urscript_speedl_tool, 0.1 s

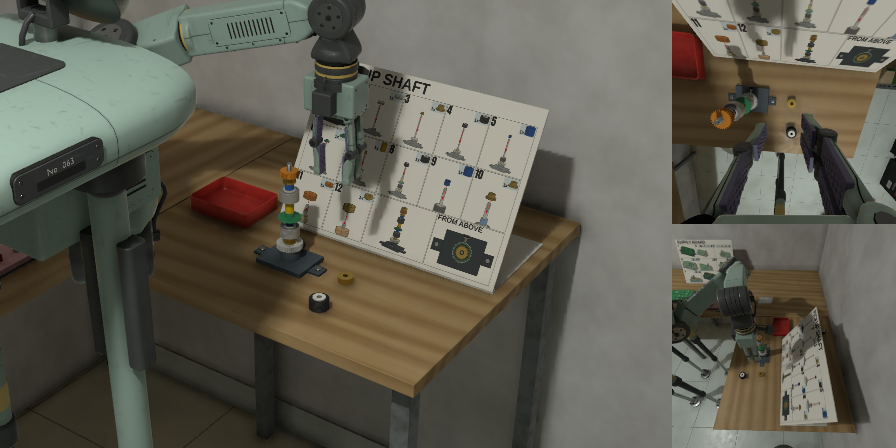R 9 751 1546, 1 100 0, 88 0 -48, 43. Base. Camera 953, 1 48 88, 100 -1 0

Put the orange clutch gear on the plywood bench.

speedl(in_tool([0.017, -0.213, -0.040, -0.05, 0.02, 0.22]), a=5)
rq_move(164)
set_base([0.000, 0.000, 0.00])
